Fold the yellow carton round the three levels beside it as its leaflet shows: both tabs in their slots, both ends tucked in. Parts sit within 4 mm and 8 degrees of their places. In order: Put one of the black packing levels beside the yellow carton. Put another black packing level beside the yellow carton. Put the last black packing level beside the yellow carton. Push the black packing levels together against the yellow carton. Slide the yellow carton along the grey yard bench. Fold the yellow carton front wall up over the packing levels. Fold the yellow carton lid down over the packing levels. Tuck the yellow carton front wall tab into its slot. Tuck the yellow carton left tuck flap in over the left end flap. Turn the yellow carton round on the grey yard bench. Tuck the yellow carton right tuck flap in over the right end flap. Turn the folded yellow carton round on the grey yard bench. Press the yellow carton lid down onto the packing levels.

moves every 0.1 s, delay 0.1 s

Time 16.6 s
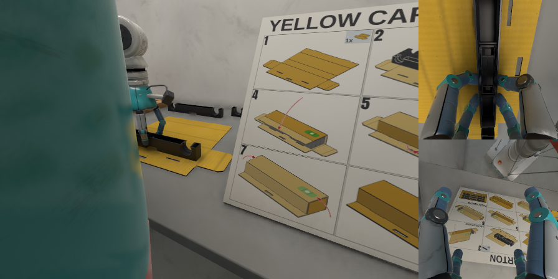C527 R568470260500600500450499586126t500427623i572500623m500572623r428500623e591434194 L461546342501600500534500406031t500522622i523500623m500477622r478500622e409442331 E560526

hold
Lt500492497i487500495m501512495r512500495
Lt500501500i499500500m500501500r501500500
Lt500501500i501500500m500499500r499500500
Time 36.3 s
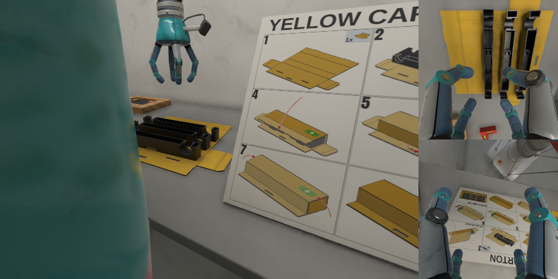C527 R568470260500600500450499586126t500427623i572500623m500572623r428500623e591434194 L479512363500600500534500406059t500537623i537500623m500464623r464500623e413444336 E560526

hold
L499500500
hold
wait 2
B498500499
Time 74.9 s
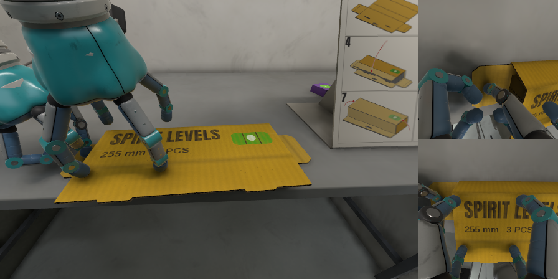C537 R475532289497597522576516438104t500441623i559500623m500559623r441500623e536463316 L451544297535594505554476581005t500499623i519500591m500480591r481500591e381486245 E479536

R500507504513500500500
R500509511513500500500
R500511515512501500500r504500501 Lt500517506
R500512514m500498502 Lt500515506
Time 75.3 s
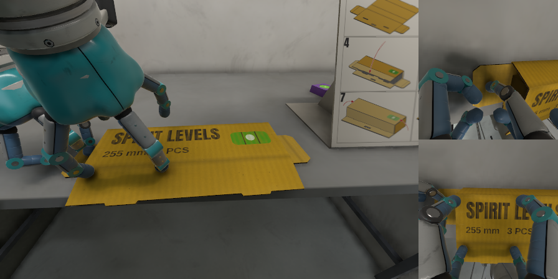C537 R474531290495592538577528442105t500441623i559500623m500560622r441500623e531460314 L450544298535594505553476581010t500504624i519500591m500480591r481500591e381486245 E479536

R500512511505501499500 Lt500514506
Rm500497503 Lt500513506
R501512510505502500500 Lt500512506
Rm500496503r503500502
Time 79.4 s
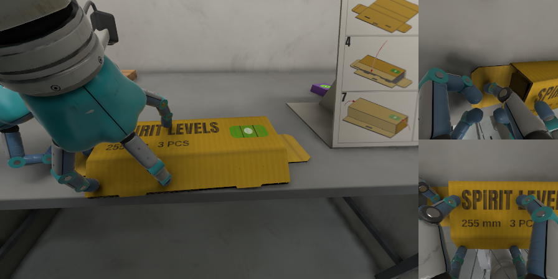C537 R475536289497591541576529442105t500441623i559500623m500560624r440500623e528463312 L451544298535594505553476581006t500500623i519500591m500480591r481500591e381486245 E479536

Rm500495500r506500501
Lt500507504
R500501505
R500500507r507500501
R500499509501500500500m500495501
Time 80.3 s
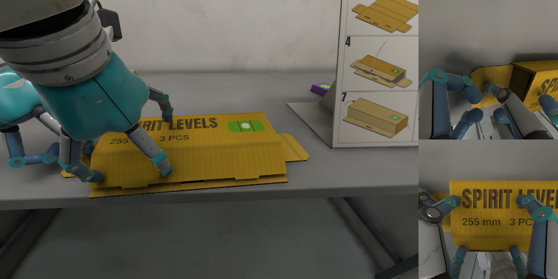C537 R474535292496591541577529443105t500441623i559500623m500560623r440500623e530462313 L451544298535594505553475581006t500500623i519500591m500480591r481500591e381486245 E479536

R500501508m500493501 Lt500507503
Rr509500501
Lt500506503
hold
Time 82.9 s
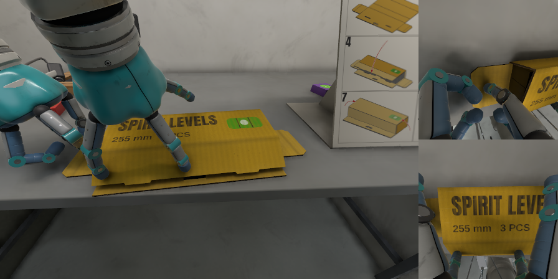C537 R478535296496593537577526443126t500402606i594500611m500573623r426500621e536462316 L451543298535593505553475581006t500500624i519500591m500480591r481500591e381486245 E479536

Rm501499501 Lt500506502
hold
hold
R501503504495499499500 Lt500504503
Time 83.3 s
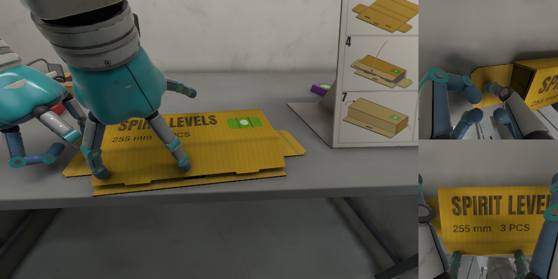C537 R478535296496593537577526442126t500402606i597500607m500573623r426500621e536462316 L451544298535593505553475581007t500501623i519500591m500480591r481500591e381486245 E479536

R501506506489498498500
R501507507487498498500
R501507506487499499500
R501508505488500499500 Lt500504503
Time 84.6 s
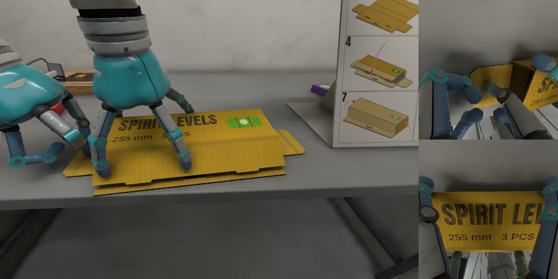C537 R478539298499600508579505439126t500413615i588500614m500574622r427500621e544468319 L451544298535593505553475581006t500500623i519500591m500480591r481500591e381486245 E479536

R501502503m500490502r512500503
R501502504t500507505
R501502505501500499500m500489502r513500503
R501502505502500499500m500488503
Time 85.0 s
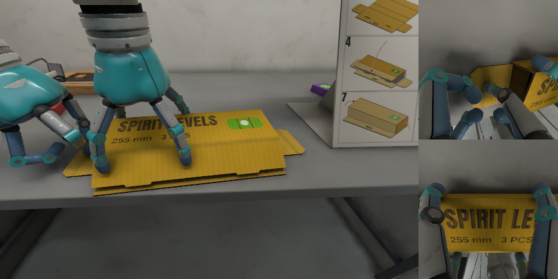C537 R477538299499600507580505440126t500420619i581500619m500574620r427500620e544468320 L451544298535593505553475581006t500500623i519500591m500480591r481500591e381486245 E479536

R501502504
R501502503501500500500m500487504
Rm500487503
Rr510500503 Lt500504502
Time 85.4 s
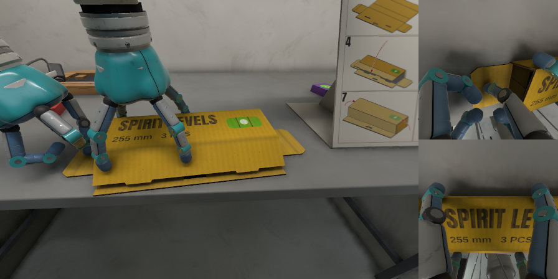C537 R477538299499600508580506440126t500420620i580500620m500573620r427500620e544467319 L451544298535593505553475581006t500500623i519500591m500480591r481500591e381486245 E479536

Rr508500503
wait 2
Rm500511495r490500495
Rm500514493r486500493 Lt500503502
Rr487500494
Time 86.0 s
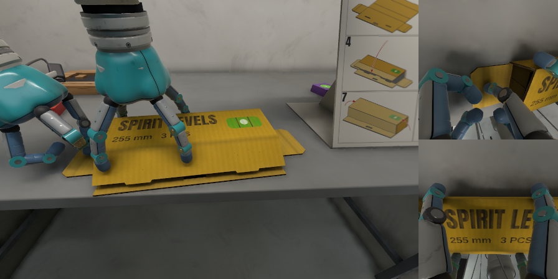C537 R477538300499600508580506440126t500422621i578500620m500577618r422500618e544467319 L451544298535593505553475581006t500500623i519500591m500480591r481500591e381486245 E479536

Rm500509496r492500496
Rm500506498r494500497
Rm500505497
Rm500499500r499500500
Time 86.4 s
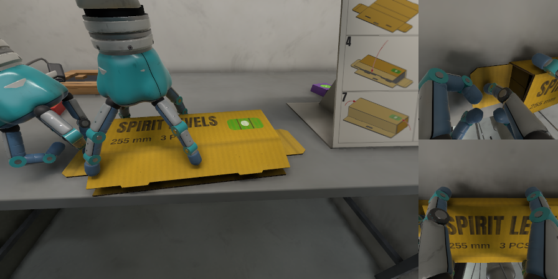C537 R478539300499600508580506440126t500427623i573500623m500590612r410500612e544468319 L451544298535593505553475581006t500500623i519500591m500480591r481500591e381486245 E479536

Rm500495502r504500502
Rm500494502r506500502
Rm500494502r505500502
Rm500494502r506500502
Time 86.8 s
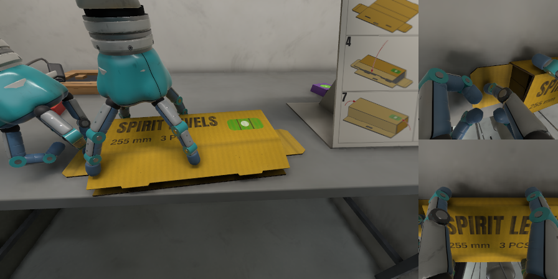C537 R478539300499600508580506440126t500427623i573500623m500586614r413500613e544468319 L451544298535593505553475581006t500500623i519500591m500480591r481500591e381486245 E479536

Rr506500502 Lt500503502
Rt500489494i502500499m500498500
Rt500498499i504500499m500501500r502500501
Ri505500498m500504499r499500500
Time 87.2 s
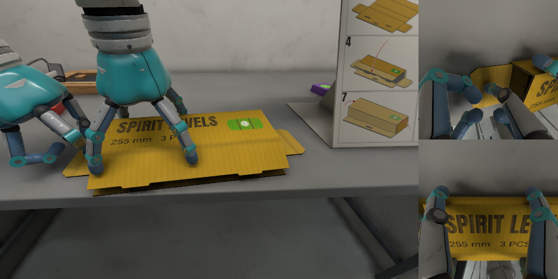C537 R478538299499600508580506440126t500422621i574500623m500583614r417500614e544468319 L451544298535593505553475581006t500500623i519500591m500480591r481500591e381486245 E479536

Ri501500500m500506498r497500499
Rm500506497r496500498
Ri498500501m500502499r496500499
Rm500498500
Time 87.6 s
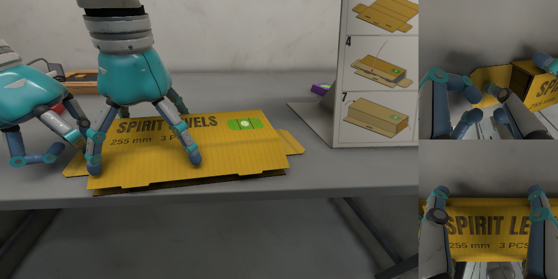C537 R478539300499600508580506440126t500425622i576500622m500590612r413500613e545468319 L451544298535593505553475581005t500500623i519500591m500480591r481500591e381486245 E479536

Rm500497501r499500500
Rm500495502r505500502
Rm500495502r504500501
Rm500494502r505500502
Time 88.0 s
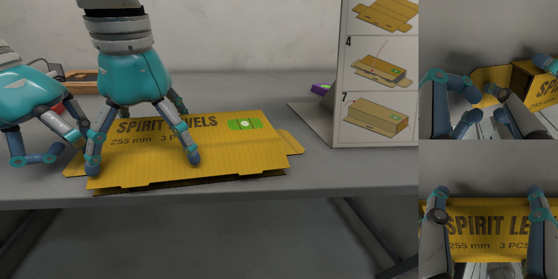C537 R478539300499600508580506440126t500425622i575500622m500587613r412500613e545468319 L451544298535593505553475581006t500500623i519500591m500480591r481500591e381486245 E479536

Rr506500502
Rm500497501r506500502
R500499501500500500500m500499500
R502498502496500499500m500502499r502500501
R504497503493500499500m500504498r499500500
R506496502491500499500m500503499r496500498
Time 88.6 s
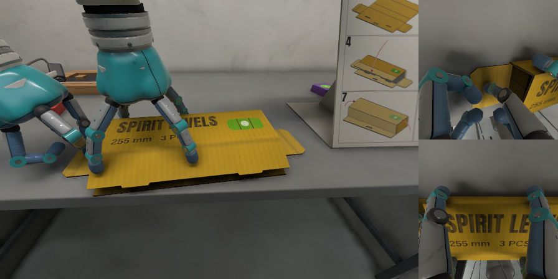C537 R478538300499600505580504440126t500425622i575500622m500583614r417500615e545468320 L451544298535593505553475581006t500500623i519500591m500480591r481500591e381486245 E479536

R506495501489500499500r495500498
R505494501489500498500r495500498
R505495502490500498500m500501500r496500498 L499507497498499501500
R504496502491500499500r501500500 L498504497497495499500
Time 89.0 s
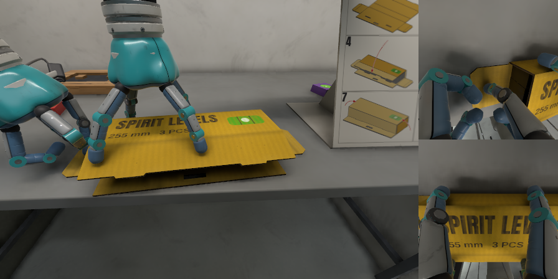C537 R480536300501599490580493440126t500425622i575500622m500587613r411500612e549470321 L451544298535593505553475581005t500500623i519500591m500480591r481500591e381486245 E479536

R504496501493500499500m500499500r503500501 L498500496495489497500
R502497500496500500500m500497501r503500501 L498494495491482495500
Rr503500501 L499490495488477492500
R500499500500500500500 L500488494486474491500t500498499
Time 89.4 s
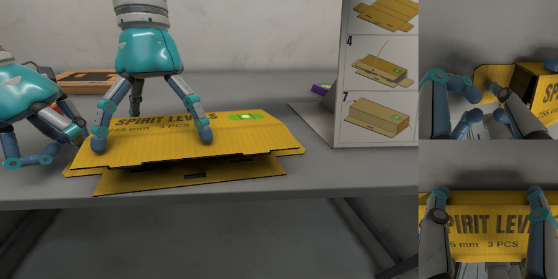C537 R482535300503598480580486441126t500425622i575500622m500586613r413500613e552471321 L451543297539592504539480590009t500503625i519500591m500480591r481500591e380486243 E479536

Rm500501500r502500501 L501490493485473491500
Rr501500500 L502492493484474491500t500498498
Rr499500500 L502493492483475490500
L502494492483475490500
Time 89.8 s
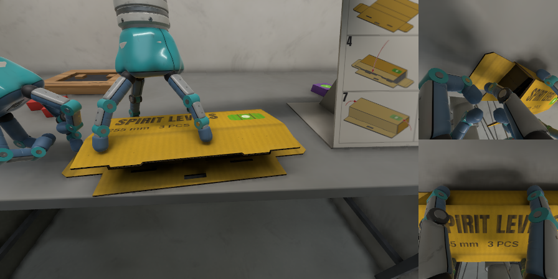C537 R482535300503598479580485441126t500425622i575500622m500587613r415500614e552471321 L451539294550587501499499600007t500501624i519500591m500480591r481500591e377487239 E479536

Rr498500499 L502494492483475490500
Rm500499500 L503495493483476490500
Rm500498501 L503495493483477491500
Rm500497501r501500500 L503496493484480492500
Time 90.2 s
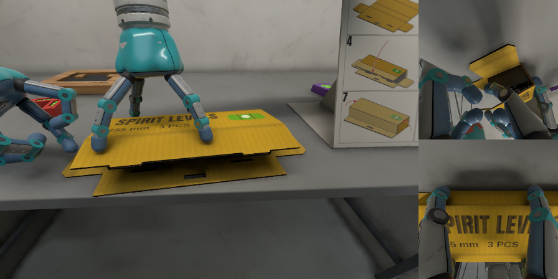C537 R482535300503598479580485441126t500425622i575500622m500587613r413500613e552471321 L452536291563578501465527590006t500500623i519500591m500480591r481500591e374489234 E479536

Rm500496501r502500501 L503497495485481493500
L503498496486483493500
Rm500498501 L503498497487485494500
Rm500502499 L503498497488487495500
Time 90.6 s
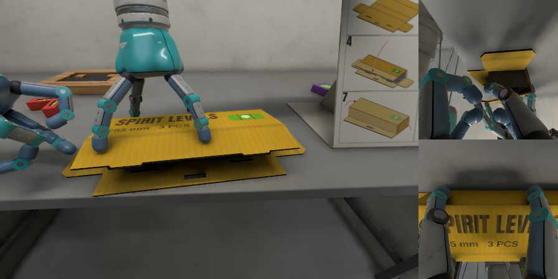C537 R482535300503598479580485441126t500425622i575500622m500584614r414500614e552471321 L454535289571571503446551567006t500500623i519500591m500480591r481500591e372491230 E479536

Rm500504498r499500500 L504499497488488495500
Rm500506498r499500500 L504499498488489495500
Rm500506498 L503499499489490495500
Rm500503499r501500500 L503499499490491496500
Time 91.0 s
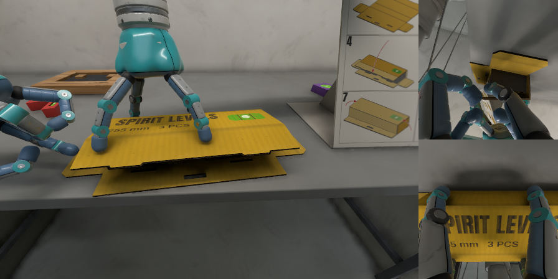C537 R482535300503598479580485441126t500425622i575500622m500587613r413500613e552471321 L455535288575566504440566546006t500500623i519500591m500480591r481500591e372492228 E479536

Rm500498501r503500501 L503499499490491496500
Rm500496501r504500501 L503499499489490496500
Rm500497501r504500502 L503499499489490496500
Rr503500501 L503499499491492496500
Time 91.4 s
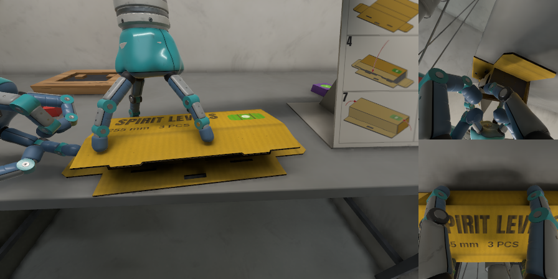C537 R482535300503598479580486441126t500425622i575500622m500588613r415500614e552471321 L456535288579562505439575525006t500500623i519500591m500480591r481500591e372492228 E479536

Rr501500500 L503499499493494497500
Rr499500500 L502499499496496498500
Rr498500499
Rr497500499
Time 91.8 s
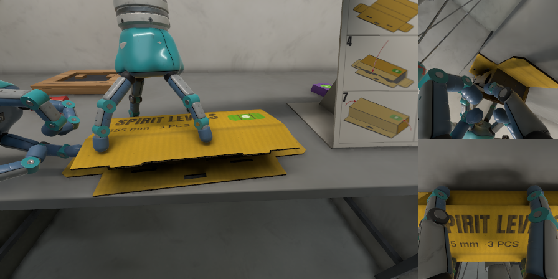C537 R482535300503598479580485441126t500425622i575500622m500587613r415500614e552471321 L457535288581558507441580511006t500500623i519500591m500480591r481500591e371493227 E479536

hold
Rr498500499 L501498500
Rm500499500 L506497503
Rm500498501r501500501 L511497505
Rm500498501r502500501 L514497505
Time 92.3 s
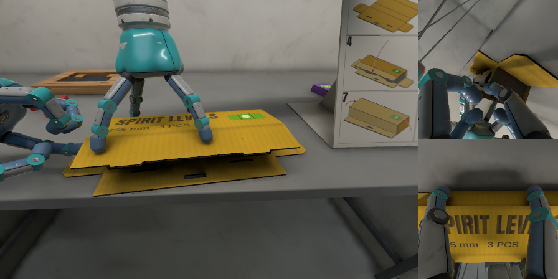C537 R482535300503598479580485441126t500425622i575500622m500586613r412500613e552471321 L459534289581558507441580511006t500500623i519500591m500480591r481500591e372493228 E479536

R500499499501500500500 L513498503
R501501498505500501500r503500501 L508499502
R501503498509500501500r504500502
R501504498510500501500r505500502
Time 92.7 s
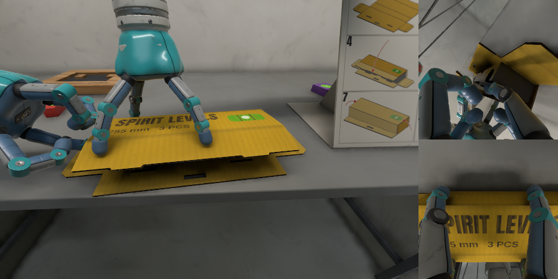C537 R482535300502599484580489441126t500425622i575500622m500586614r414500613e552471321 L463534291581558507441580511006t500501623i519500591m500480591r481500591e374493232 E479536

R501504497511500501500 Lt500499500
R501504498511500502500 Lt500498500
R501504498510499501500m500499500r502500501
R501505498509499501500m500501500r501500500 Lt500495498
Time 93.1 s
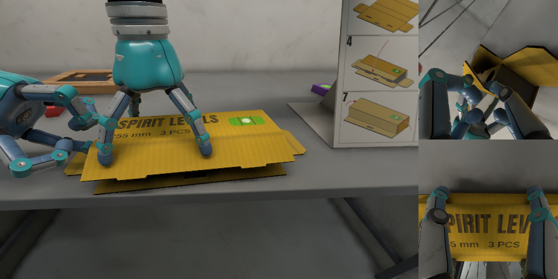C537 R482537300499600499580500440126t500425622i575500622m500586613r415500614e550468321 L463535291581558507441580511010t500504625i519500591m500480591r481500591e374494232 E479536

R501506498509500501500 Lt500494497
R501506499509500501500 Lt500493497
R502506499508500500500m500498501r497500499 Lt500493496
R502506500m500495502r496500498e493497498 Lt500492496
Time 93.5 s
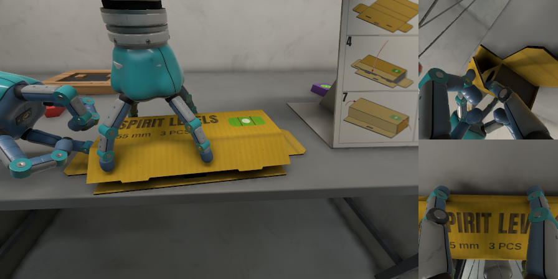C537 R482537300497600509580508440126t500425622i575500622m500589612r416500614e549467321 L463535291581558507441580511010t500504626i519500591m500480591r481500591e374494232 E479536

Rt500499499m500494502r495500498e493497498
Rt500499499i499500500 Lt500491495
Rt500499499i499500499m500494502r499500499 L501497499
R501504500503500501500i501500498m500494502r503500501 Lt500490494
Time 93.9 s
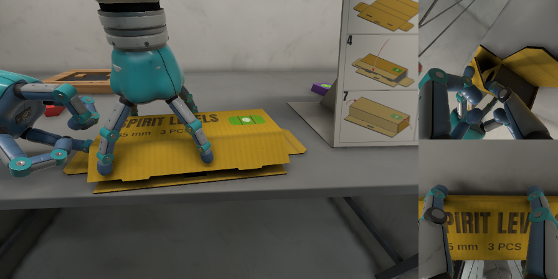C537 R482538300499599511580507440126t500423621i575500622m500587613r410500612e548465320 L463534291581558507441580511009t500504625i519500591m500480591r481500591e374494232 E479536

R501505501504500502500 L501496500500501500500
R501506502506501502500 L501495501t500489493
R501506502507501502500i497500503m500501500r504500502 L501494501500501500500t500488493
R500506501506500502500i497500503r505500502 L500494500t500487492
